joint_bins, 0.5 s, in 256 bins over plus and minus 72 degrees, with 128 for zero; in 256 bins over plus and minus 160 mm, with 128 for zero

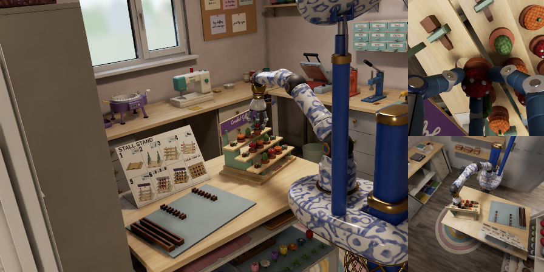R joints 17 51 5 49 0 76 -148, 665 -132 1017, 10 3 -100, -69 72 -5, 33, tips 0 -24 146, 22 13 146, -22 13 146. Torso joints 537. Base. Camera -786 1147 1661, 79 -51 -33, -57 -82 -10

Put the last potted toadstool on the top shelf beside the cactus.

127 139 128 104 127 141 129 33 128 128 128 128 128 128 128 128 128 128 128 128 128
